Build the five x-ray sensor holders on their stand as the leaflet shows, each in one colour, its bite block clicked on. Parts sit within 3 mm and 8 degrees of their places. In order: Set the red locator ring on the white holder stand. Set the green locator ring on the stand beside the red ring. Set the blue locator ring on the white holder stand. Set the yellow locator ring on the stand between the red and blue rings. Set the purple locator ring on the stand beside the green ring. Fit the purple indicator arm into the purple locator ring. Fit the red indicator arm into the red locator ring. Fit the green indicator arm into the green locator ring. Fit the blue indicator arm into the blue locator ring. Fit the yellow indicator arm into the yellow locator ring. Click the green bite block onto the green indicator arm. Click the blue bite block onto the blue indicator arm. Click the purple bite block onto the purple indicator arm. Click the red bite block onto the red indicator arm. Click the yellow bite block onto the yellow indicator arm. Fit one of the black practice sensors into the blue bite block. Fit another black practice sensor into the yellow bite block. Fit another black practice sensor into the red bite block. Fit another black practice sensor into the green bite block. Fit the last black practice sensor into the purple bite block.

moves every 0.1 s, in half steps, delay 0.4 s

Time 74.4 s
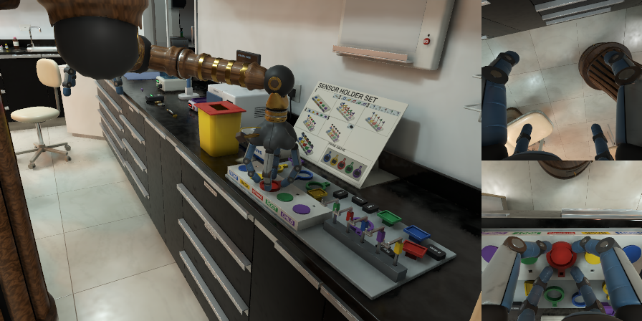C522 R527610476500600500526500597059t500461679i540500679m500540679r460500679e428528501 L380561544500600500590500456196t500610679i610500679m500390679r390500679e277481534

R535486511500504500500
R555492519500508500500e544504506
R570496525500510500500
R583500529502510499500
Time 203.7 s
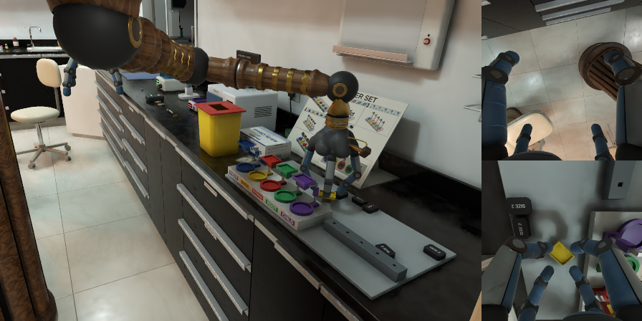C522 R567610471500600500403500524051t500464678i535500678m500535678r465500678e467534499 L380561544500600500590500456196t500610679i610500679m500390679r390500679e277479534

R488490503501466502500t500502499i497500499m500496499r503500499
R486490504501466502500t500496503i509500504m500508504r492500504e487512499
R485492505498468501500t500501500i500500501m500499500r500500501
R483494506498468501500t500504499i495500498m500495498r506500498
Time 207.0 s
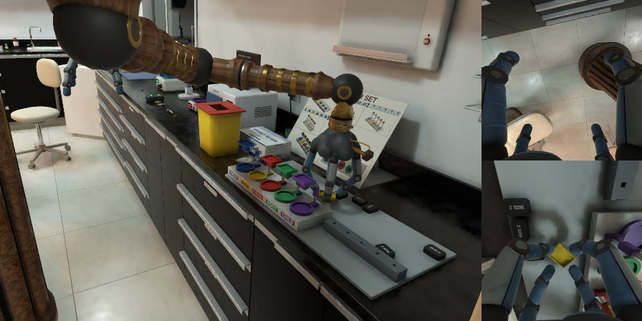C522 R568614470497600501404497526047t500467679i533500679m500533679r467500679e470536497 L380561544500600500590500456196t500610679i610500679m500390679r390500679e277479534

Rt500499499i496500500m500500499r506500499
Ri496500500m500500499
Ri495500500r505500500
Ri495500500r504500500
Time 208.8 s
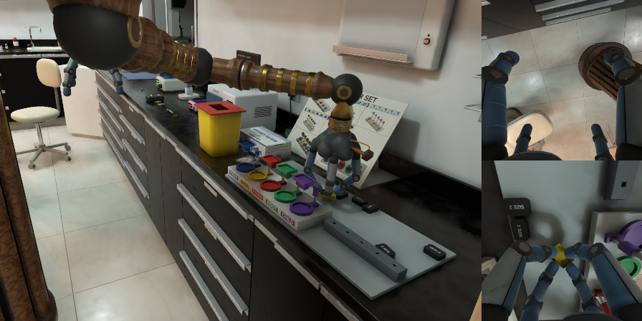C522 R568612470497600500404497527031t500475676i521499677m500525677r480499677e470534498 L380561544500600500590500456196t500610679i610500679m500390679r390500679e277479534

R428450530499532498500t500507496i485501491m500486492r515501491e422474513
R429456532500534500500t500508496i484501491m500485492r516501491e421478509
R432460530500536500500m500484492
R433462527500536500500
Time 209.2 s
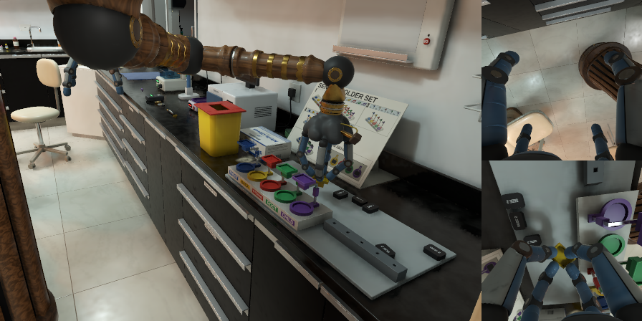C522 R556599476499600502411498545030t500475677i521499677m500525677r480499677e459526501 L380561544500600500590500456196t500610679i610500679m500390679r390500679e277479534

R430462529500534500500
R429462532500534500500m500484491
R427462533500532500500
R427464533500530500500
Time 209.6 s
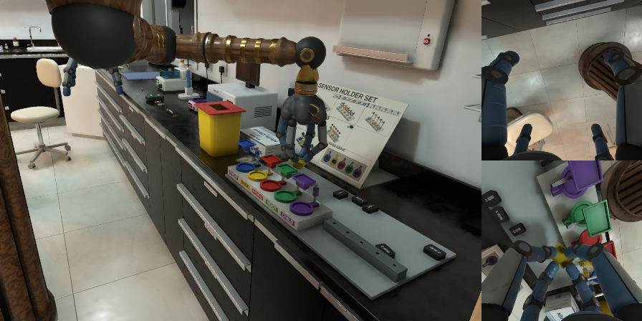C522 R543591482501600502424499565030t500475677i521498677m500525677r480499677e441521503 L380561544500600500590500456196t500610679i610500679m500390679r390500679e277479534

R436472529500524500500e432492484
R452480519500516500500e448498486
R470490511501508502500
R481496506501504502500
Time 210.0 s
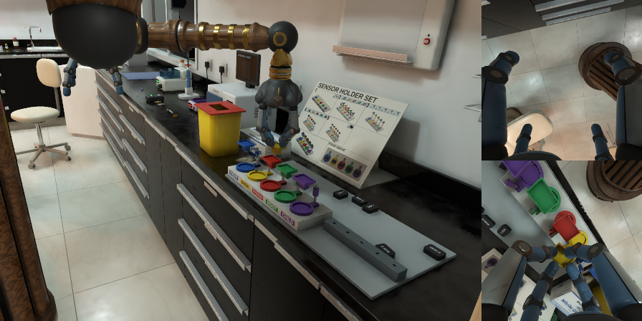C522 R526582490503600502443500582030t500475677i521498677m500525677r480499677e421515501 L380561544500600500590500456196t500610679i610500679m500390679r390500679e277479534

hold
hold
R501498497
hold
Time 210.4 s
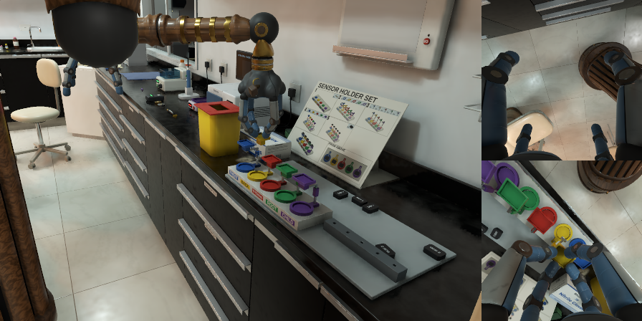C522 R518580494504600502450500587030t500475677i521498677m500525677r480499677e412514498 L380561544500600500590500456196t500610679i610500679m500390679r390500679e277478535

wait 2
R500508491
R500516485
R497528484
R499536487
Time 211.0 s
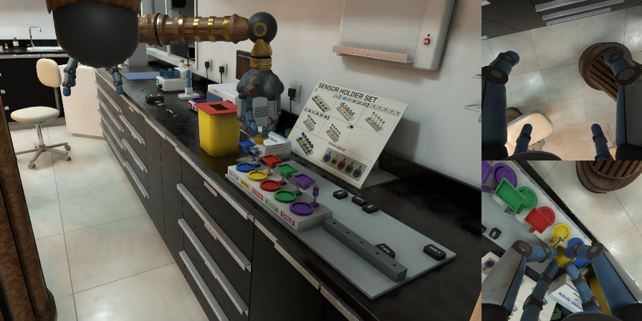C522 R518579494503600502450500587030t500475677i521498677m500525677r480499677e412514498 L380561544500600500590500456196t500610679i610500679m500390679r390500679e277478535

R501532493
R500524496
R501514497
R501508497
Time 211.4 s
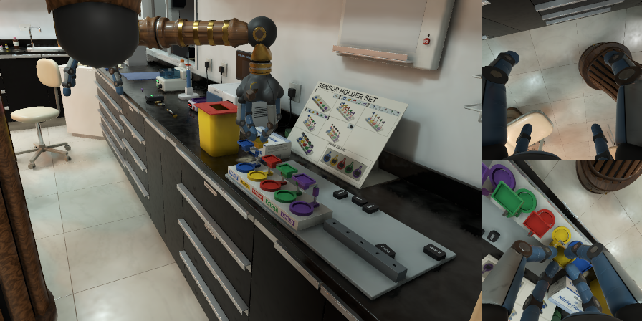C522 R517584492503600502450500587030t500475677i521498677m500525677r480499677e412517498 L380561544500600500590500456196t500610679i610500679m500390679r390500679e277478535

hold
hold
hold
R501506497
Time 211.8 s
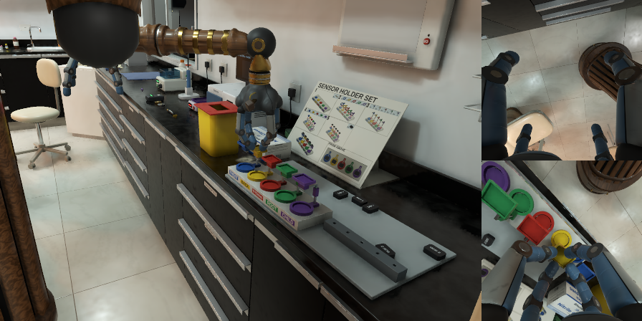C522 R517589491503600502450500587030t500475677i521498677m500525677r480499677e412519498 L380561544500600500590500456196t500610679i610500679m500390679r390500679e277478535

R501514497
R501514497
R504518498
R504520498
hold
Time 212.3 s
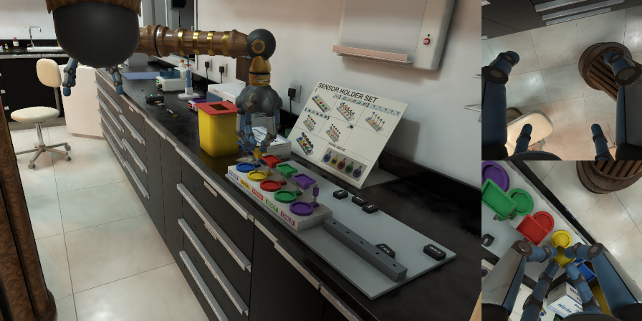C522 R517590491503600502450500587030t500475677i521498677m500525677r480499677e412519498 L380561544500600500590500456196t500610679i610500679m500390679r390500679e277478535

hold
R504516500500500500500
R504510500
R504502498i483502491m500485492
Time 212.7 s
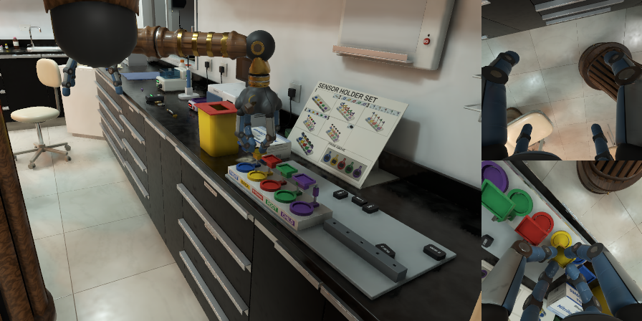C522 R517591491503600502450500587030t500475677i522498677m500525677r480498677e412520498 L380561543500600500590500456196t500610679i610500679m500390679r390500679e277478535

R504496498t500505497i489502494m500490495r509502494
R503494497t500499500i501502499m500499499r497502499
R501494497t500494502i509502502m500506502r489502502
Rt500493502i511502502m500508502r487501502
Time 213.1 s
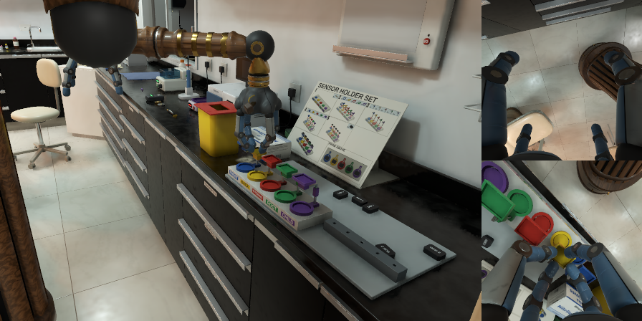C522 R517590491504600502450500587030t500475677i522498677m500525677r480498677e412520498 L380561544500600500590500456196t500610679i610500679m500390679r390500679e277478535

Rt500494502
Rt500498501i505500501m500504501r495500501
R503498497t500497500i504500500m500503500r496500500
R503488497t500496500i504500500m500504500r496500500
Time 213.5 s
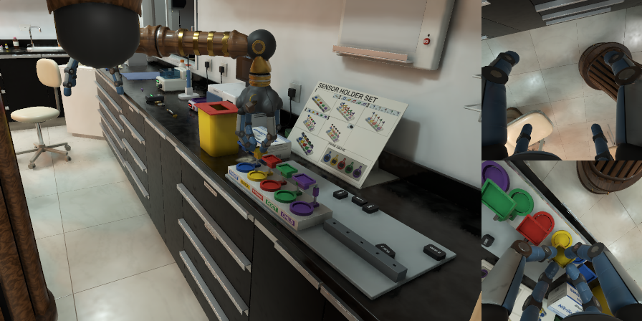C522 R518590491503600502450500587038t500470678i527500678m500528678r473500678e412519498 L380561544500600500590500456196t500610679i610500679m500390679r390500679e277478535

R505478496
R519476489500496500500
R540480482501492502500m500501500e546500515
R564492476501486502500
